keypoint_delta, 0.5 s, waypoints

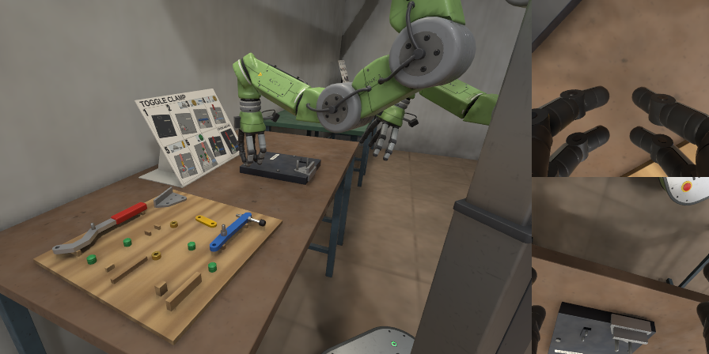R 370 280 930, -35 94 1, -2 0 -100, 126, tips 18 -74 147, 18 74 147, -18 74 147, -18 -74 147. L -40 288 821, 1 100 3, 40 3 -92, 17, tips 19 16 146, 18 -17 146, -18 -17 147, -18 16 147. Base. Camera 391, 0 39 92, 100 -1 0

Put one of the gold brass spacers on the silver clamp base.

R500500500 L372501380477500487520501501t500500500i500499500m500500500r500500500 B500500500
